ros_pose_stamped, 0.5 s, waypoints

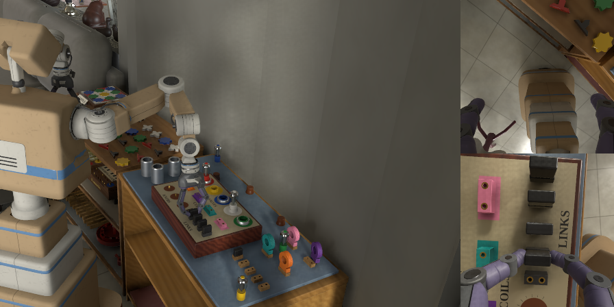R 75 -584 101, -15 -14 -98, -68 73 0, 23, tips 0 -20 144, 0 20 145. L 404 69 254, 0 0 -100, 0 -100 0, 126, tips 0 75 146, 0 -74 147. Base. Camera -1322 -980 1079, 87 18 -46, 23 -97 6
right_pose: {position: {x: 0.0751, y: -0.5838, z: 0.1006}, orientation: {x: 0.363, y: -0.926, z: 0.040, w: 0.097}}
right_gripper: {position: 0.0228}
right_thumb: {thumb_x: 0.0000, thumb_y: -0.0196, thumb_z: 0.1443}
right_index: {index_x: 0.0000, index_y: 0.0198, index_z: 0.1450}
left_pose: {position: {x: 0.4036, y: 0.0695, z: 0.2542}, orientation: {x: -1.000, y: 0.000, z: 0.001, w: 0.001}}
left_gripper: {position: 0.1261}
left_thumb: {thumb_x: 0.0000, thumb_y: 0.0746, thumb_z: 0.1460}
left_index: {index_x: 0.0000, index_y: -0.0740, index_z: 0.1466}
base: {forward: 0.0000, left: 0.0000, turn_left: 0.000}

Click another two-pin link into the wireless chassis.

right_pose: {position: {x: 0.0753, y: -0.5840, z: 0.1040}, orientation: {x: 0.364, y: -0.926, z: 0.041, w: 0.097}}
right_gripper: {position: 0.0277}
right_thumb: {thumb_x: 0.0000, thumb_y: -0.0233, thumb_z: 0.1446}
right_index: {index_x: 0.0000, index_y: 0.0233, index_z: 0.1454}
left_pose: {position: {x: 0.4038, y: 0.0695, z: 0.2546}, orientation: {x: -1.000, y: 0.000, z: 0.001, w: 0.001}}
base: {forward: 0.0001, left: 0.0001, turn_left: 0.001}
